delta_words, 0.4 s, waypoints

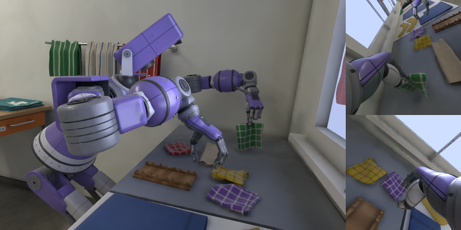R 115 263 618, 0 100 0, 96 0 -28, 45, tips 15 17 124, 21 76 125, 4 77 125, -12 77 122. L 375 233 1007, 0 100 0, -6 0 100, 0, tips 14 -38 125, 17 -52 126, 6 -45 63, -10 -43 56. Base. Camera 1157, 1 21 98, 100 -6 0

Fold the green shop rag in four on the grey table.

R right 0t500500500i500500500m500500500r500500500 L left 5 down 17 near 13 tipaway 1t504470486i506529485m500500500r500500500
